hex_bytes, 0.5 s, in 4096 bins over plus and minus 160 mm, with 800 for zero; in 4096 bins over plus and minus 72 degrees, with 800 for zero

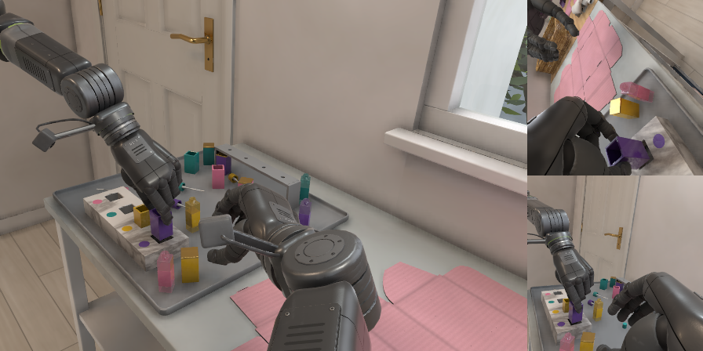R -40 314 460, -54 70 47, 10 -50 86, 36, tips 15 21 124, 21 72 125, 4 72 125, -12 73 122, -28 75 109. L -154 388 626, 20 95 23, -70 -3 72, 11, tips 15 -30 124, 16 -67 125, 7 -45 63, -10 -43 56, -22 -42 51. Base. Camera 472, 2 44 90, 100 -5 0

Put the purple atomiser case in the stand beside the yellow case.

8008008008008008009E580080080080080080080080080080080080080080080083A7FE8A98008097FFFFF800800800800800800800800800800800800800800800800800800
